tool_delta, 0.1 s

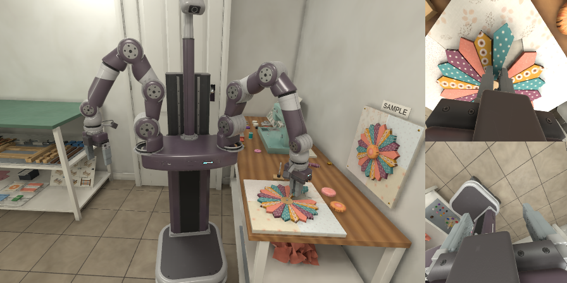R -473 448 854, 0 100 0, -90 0 43, 94. L 355 524 762, 12 99 9, 56 0 -83, 14. Base. Camera 576, 1 38 92, 100 -3 0

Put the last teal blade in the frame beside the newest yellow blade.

R500500500500500500500 L498501503500500500495 B500500500
